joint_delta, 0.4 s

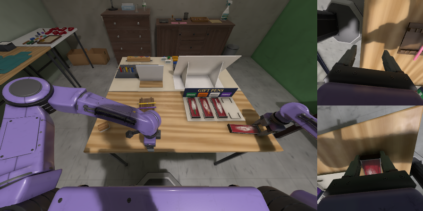R joints 117 94 50 86 -65 -87 -69, 411 -607 17, 6 0 -100, -100 4 -6, 56. L joints 108 26 67 128 -63 -81 30, 320 36 62, 0 0 -100, 100 -2 0, 75. Torso joints 664. Base. Head 0 52. Camera 126 0 613, 62 0 -78, 0 -100 0

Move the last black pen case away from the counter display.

R529548568632510367643490 L497500500484504499484500
